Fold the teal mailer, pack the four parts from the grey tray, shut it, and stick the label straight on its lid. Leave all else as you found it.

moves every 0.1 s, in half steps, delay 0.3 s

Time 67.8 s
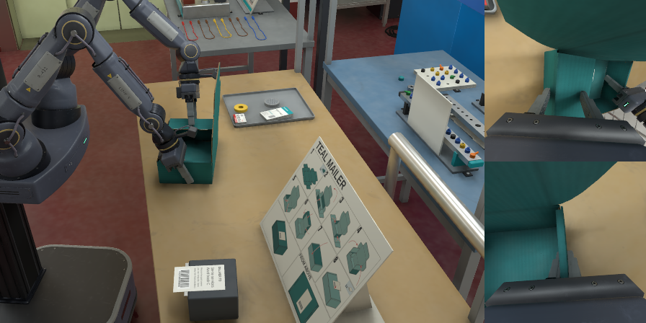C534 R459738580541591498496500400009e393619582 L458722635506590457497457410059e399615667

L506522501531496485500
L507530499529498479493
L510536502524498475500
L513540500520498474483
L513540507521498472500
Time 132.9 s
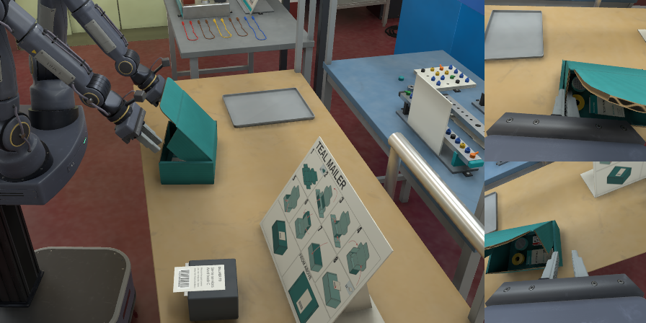C534 R439700567557581513493520402026e352596553 L450711637567575499501498400002e367602638

R503480516560506539505
R503480516560504539500
R501478514560504539500
R503478513561504540500
R503478510560504539504
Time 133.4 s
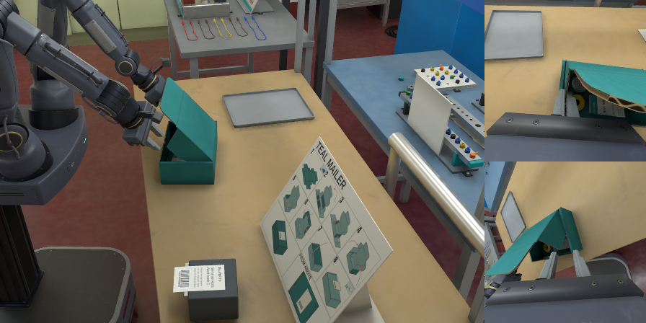C534 R440696569533581549477557421031e359599545 L450711637567575499501498400002e367602638

R503476510561504540500
R503474510560506542503
R505474509558506540500e571550483
R506472511558504540500
R508474519557504539500
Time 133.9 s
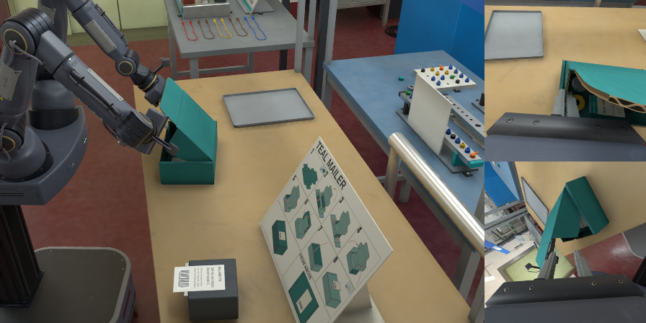C534 R442690572511551585449577461038e378607542 L450711637567575499501498400002e367602638

R508478532551504534500
R505488547531502522500
R500498557512500508503
R498502561
R500502554500500500462 L498498501499500498520
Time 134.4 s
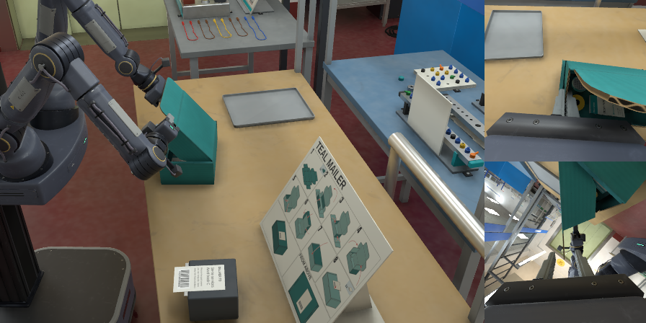C534 R445684577505507600424565499038e393619537 L450711637567575499501498400002e367602638

R500500531
hold
hold
hold
hold
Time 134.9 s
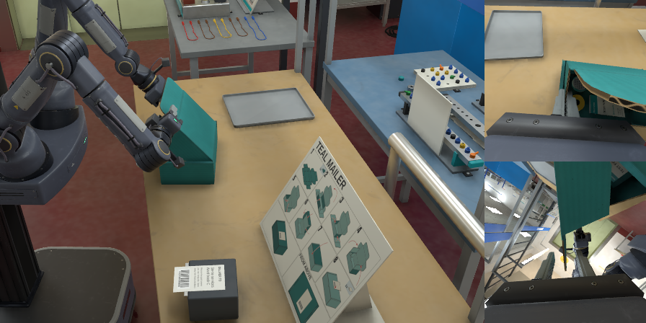C534 R445684588505505600423564501036e395619540 L450711637567575499501498400005e367602638

hold
hold
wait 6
L474472503500498500500
L452446514
L450442549
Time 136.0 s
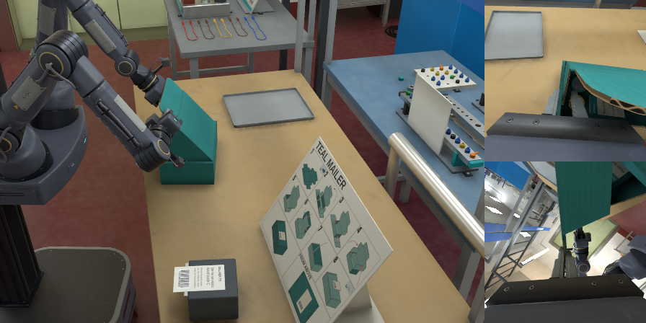C534 R445684588505505600424564501002e395619540 L450711637567574499501498400022e367602639

L470464581500500503494
L505486576491504515500
L535498552480506526500
L553500534475508533489e561512594
L559502516472510536500e575522547
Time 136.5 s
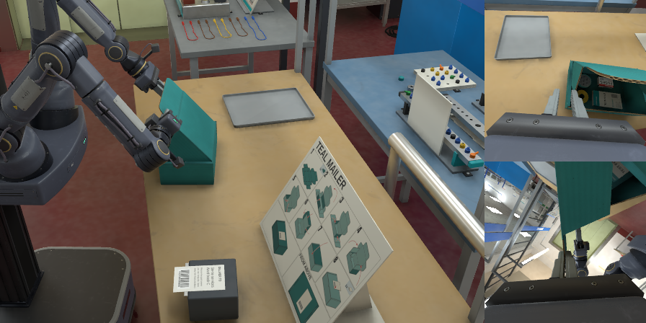C534 R445684588505505600424564501002e395619540 L441702647566576498501497400022e355596654

L567502502469512538492e593532519
L576506492466514541500e616548503
L584512480464514545500e636570495
L584520460464514542500e638586488
L575526437473512533500
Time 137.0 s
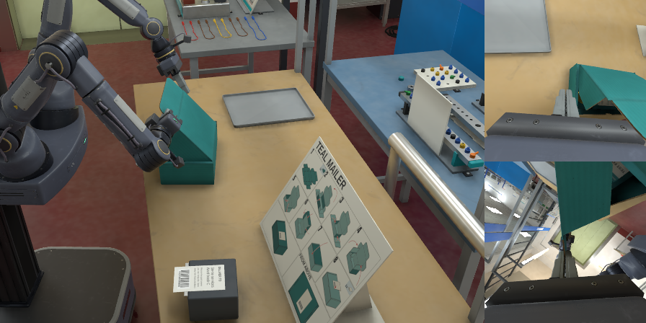C534 R445684588505505600423564501002e395619540 L457702653538589474497473404000e377603666

R494504499500500490500 L563528415482510522500
R487510500499500470500 L554532405489506514500
R484516500499500457500e507506499 L545534404492506509500
R483518501499500454500 L542536406492504506500
R486518501499500452500 L531542415494504505500
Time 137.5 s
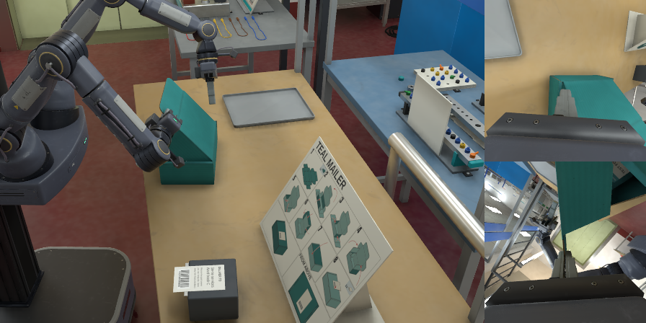C534 R445684588505505600425566501002e394619540 L476708640508587451499451413000e402620662

R487516500499500452500 L511548437497502503500
R488516502498502450500 L493550454
R488516502499502452500 L482546465
R490518500499500452500 L475534479
R493518501499500452500 L472516492
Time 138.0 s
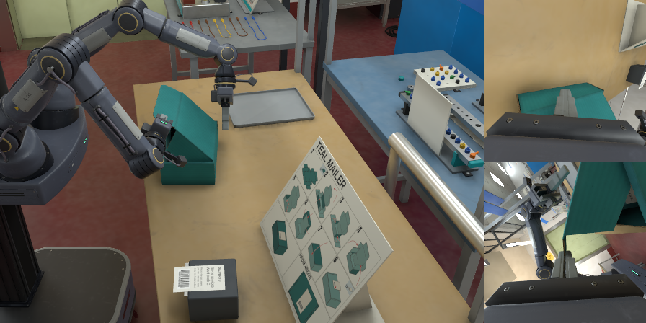C534 R441689588507503600461592500002e396621538 L485721617499584446499446416000e414638652

R493520501500500446500e517520496 L476502499500500500500e492488494
R496522501499500439500
R500526500500502433500
R503524500498502432500
R506524501500502430500
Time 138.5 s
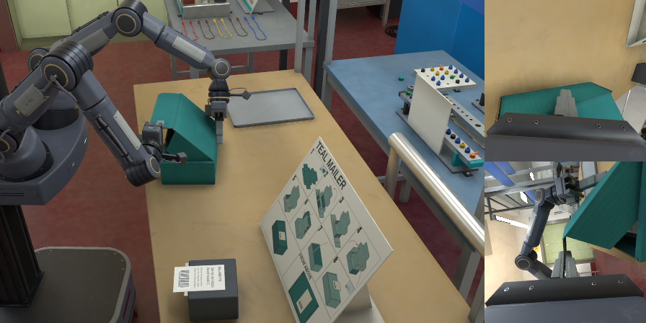C534 R439694588507499600506600500002e399626536 L480727613500584446499446416000e413636650

R508520501500502433500e518530493
R511520501500502430500e519530495
R514518501500502430500e518530493
R507510502500502462500
R496494501501502520500
